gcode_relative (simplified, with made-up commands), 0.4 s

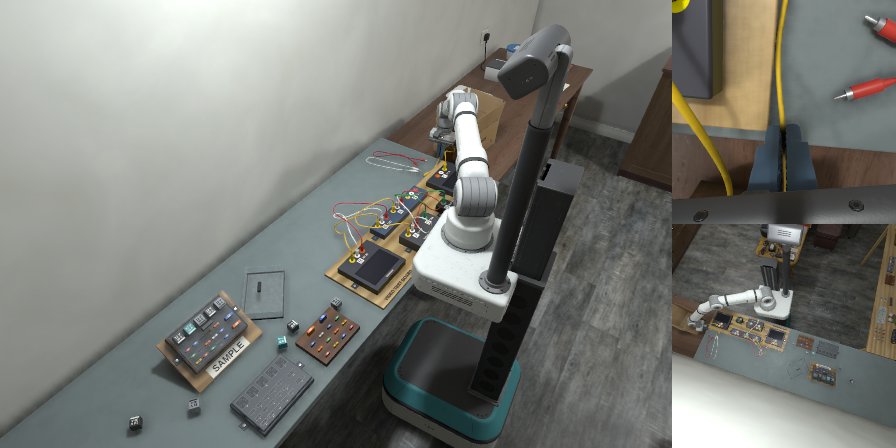R 382 -620 30, -1 8 -100, 100 6 0, 3. Base. Camera -178 1125 1279, 40 -61 -68, -85 -52 -4

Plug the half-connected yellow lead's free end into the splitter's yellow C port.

G91 G1 X-0.1 Y0.9 Z4.7 A0.0 B0.0 C0.0 S0.4
